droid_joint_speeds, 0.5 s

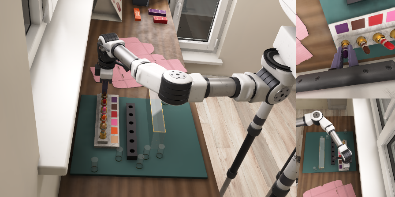R joints -18 94 97 80 86 83 118, 801 -216 880, 2 0 -100, -1 100 0, 13. Torso joints 636. Base. Camera 803 848 1723, -14 -76 -63, -99 7 13

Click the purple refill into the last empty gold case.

[0.00, 0.01, -0.01, 0.00, -0.01, 0.01, 0.00, 0.74, 0.000, 0.000, 0.000, 0.000]
